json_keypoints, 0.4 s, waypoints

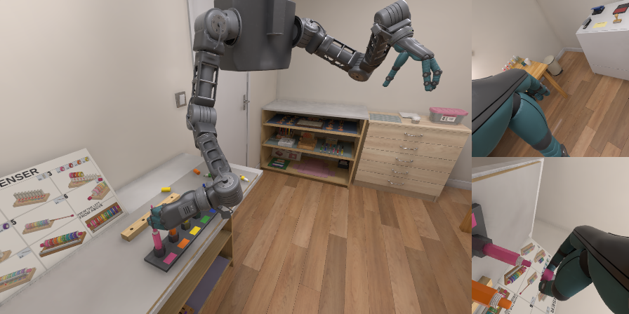R 311 -608 166, -82 -46 -33, 49 -87 1, 7, tips 17 31 124, 16 62 125, 7 45 63, -11 43 55. L 544 167 478, 0 0 -100, -100 0 0, 96, tips 15 12 123, 21 -106 124, 4 -106 125, -13 -107 122. Base. Camera 826 -678 570, -75 50 -43, 56 83 -1
{"right": {"points": [409.8, -552.7, 205.3, 304.4, -596.6, 166.0, 317.6, -620.3, 166.4], "thumb": [16.7, 31.4, 124.3], "index": [15.6, 62.0, 125.4], "middle": [6.8, 45.0, 62.6], "ring": [-10.8, 43.2, 55.4]}, "left": {"points": [543.9, 167.5, 598.0, 486.0, 167.4, 478.0, 602.0, 167.5, 478.1], "thumb": [15.1, 12.0, 123.1], "index": [21.1, -105.7, 124.2], "middle": [4.0, -106.2, 125.3], "ring": [-12.5, -106.9, 121.5]}, "base": [0.0, 0.0, 0.000]}

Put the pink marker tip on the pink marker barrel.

{"right": {"points": [408.1, -551.5, 204.2, 304.4, -598.5, 165.0, 314.2, -616.0, 165.2], "thumb": [16.7, 43.4, 121.3], "index": [17.4, 49.7, 121.6], "middle": [6.8, 45.0, 62.5], "ring": [-10.8, 43.2, 55.3]}, "left": {"points": [542.8, 168.3, 597.5, 484.8, 168.2, 477.5, 600.8, 168.4, 477.5]}, "base": [3.7, -5.9, 0.000]}
